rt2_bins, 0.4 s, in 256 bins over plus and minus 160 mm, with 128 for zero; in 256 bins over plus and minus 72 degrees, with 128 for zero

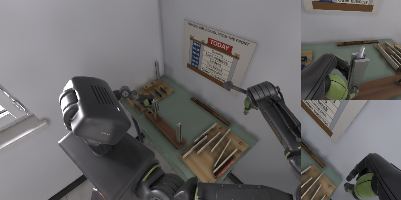R 518 -285 365, -1 0 -100, 100 0 -1, 0, tips 15 37 124, 16 56 126, 6 44 74, -10 40 66, -22 39 60. L 428 170 143, -14 -65 -75, -98 20 1, 17, tips 15 -30 124, 24 -62 126, 6 -63 125, -10 -43 56, -22 -42 51. Base. Camera -25 -291 939, 46 50 -73, 63 -76 -12

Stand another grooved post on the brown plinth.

0 128 128 128 128 128 128 253 128 128 128 128 128 128 128 128 128 128 128 128 128 128 128 128 128 120 128 128 128 249 128 128 128 128 128 128 128 128 128 128 128 128 128 128 128 128 128 128
